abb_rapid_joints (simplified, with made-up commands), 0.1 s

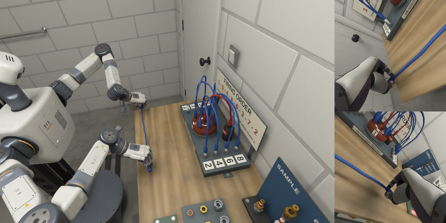R joints 95 43 -100 124 39 -84 82, 543 -147 886, 21 -17 -96, 98 5 20, 2, tips 15 34 124, 16 57 126, 6 45 63, -10 43 56, -22 41 51. L joints 112 51 -119 130 53 -91 86, 481 263 876, -3 36 -93, -98 -19 -4, 1, tips 13 -35 123, 18 -56 125, 7 -45 63, -10 -42 56, -22 -42 51. Torso joints 578. Base. Camera 682 -582 1580, -4 74 -67, 99 -3 -10
T_ROB_R: MoveAbsJ [95.0,43.2,-100.2,124.4,39.2,-84.5,81.9], v10, fine, tool0;
T_ROB_R: g_MoveTo 2.4;
T_ROB_R: Set_thumb [14.8,33.8,124.4];
T_ROB_R: Set_index [16.0,57.5,125.9];
T_ROB_R: Set_middle [6.4,45.0,62.6];
T_ROB_R: Set_ring [-10.0,42.9,55.5];
T_ROB_R: Set_little [-22.0,41.4,50.9];
T_ROB_L: MoveAbsJ [111.8,50.9,-118.8,130.3,52.7,-91.0,85.7], v10, fine, tool0;
T_ROB_L: g_MoveTo 0.8;
T_ROB_L: Set_thumb [13.3,-34.7,123.1];
T_ROB_L: Set_index [18.2,-56.5,125.4];
T_ROB_L: Set_middle [6.7,-44.6,62.8];
T_ROB_L: Set_ring [-10.3,-42.5,56.0];
T_ROB_L: Set_little [-21.9,-41.6,51.0];
Set_torso [578.1];
Set_base [0.0,0.0,0.0];

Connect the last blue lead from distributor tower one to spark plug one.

T_ROB_R: MoveAbsJ [96.6,46.7,-97.5,127.2,38.1,-81.9,87.7], v200, fine, tool0;
T_ROB_R: g_MoveTo 0.0;
T_ROB_R: Set_thumb [18.8,64.9,110.4];
T_ROB_R: Set_index [22.1,27.0,110.3];
T_ROB_R: Set_middle [6.3,45.1,62.5];
T_ROB_R: Set_ring [-10.2,43.4,55.3];
T_ROB_R: Set_little [-21.6,41.3,50.8];
T_ROB_L: MoveAbsJ [114.5,56.6,-115.4,131.4,55.5,-86.4,84.1], v300, fine, tool0;
T_ROB_L: g_MoveTo 0.0;
T_ROB_L: Set_thumb [19.3,-58.7,113.1];
T_ROB_L: Set_index [21.2,-30.5,112.4];
T_ROB_L: Set_middle [6.7,-44.6,62.7];
T_ROB_L: Set_ring [-10.7,-42.8,55.7];
T_ROB_L: Set_little [-21.5,-41.6,50.9];
